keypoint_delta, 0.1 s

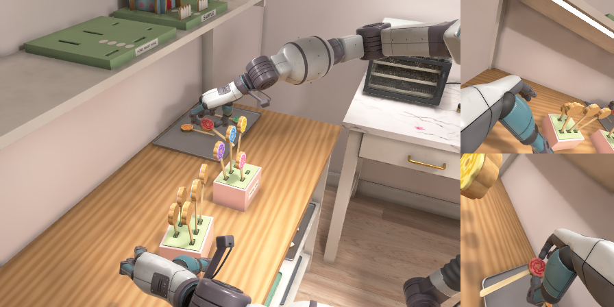R -57 674 1256, -31 92 22, -92 -24 -30, 25, tips 24 26 135, 24 91 137, 8 52 79. L -91 625 603, 11 57 82, 99 0 -13, 119, tips 21 14 152, 30 -130 154, 6 -130 154. Base. Camera 786, 2 53 85, 100 -3 0

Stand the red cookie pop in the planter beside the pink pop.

R565483461451476524482477530t499503499i500497500m500500500 L500499500500501500500501500t500500500i500500500m500500500 B500500500
